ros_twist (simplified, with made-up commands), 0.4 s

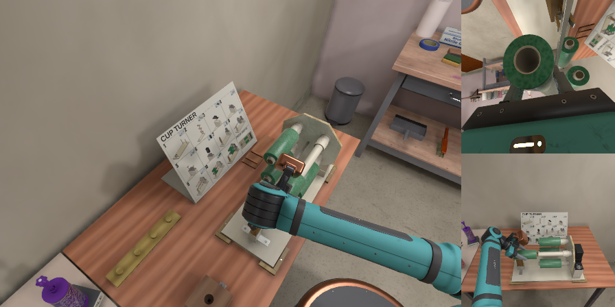R 460 -183 252, -21 -67 -71, 95 -30 0, 54. Base. Camera 488 295 948, 19 -63 -76, -95 -31 2

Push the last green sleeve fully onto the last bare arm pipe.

twist: {linear: {x: -0.006, y: -0.022, z: -0.001}, angular: {x: 0.00, y: 0.00, z: 0.00}}
gripper: {position: 0.053}
cmd_vel: {linear: {x: 0.000, y: 0.000}, angular: {z: 0.000}}
